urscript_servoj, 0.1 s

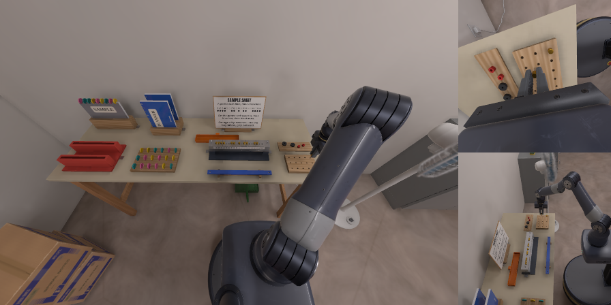R joints 33 49 73 0 57 -123, 500 -288 90, 0 0 -100, -100 1 0, 10. Torso joints 505. Base. Head 0 52. Camera 16 152 723, 62 0 -79, 0 -100 0
servoj([0.5804, 0.8621, 1.2761, 0.0010, 0.9998, -2.1415])
rq_move(231)
set_torso([0.505])
set_base([0.000, 0.000, 0.0000])
set_head([-0.0009, 0.9073])

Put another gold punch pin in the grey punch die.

servoj([0.4911, 0.8192, 1.3129, 0.0016, 1.0084, -2.0523])
rq_move(255)
set_base([0.000, 0.000, -0.0003])
set_head([-0.0031, 0.9068])
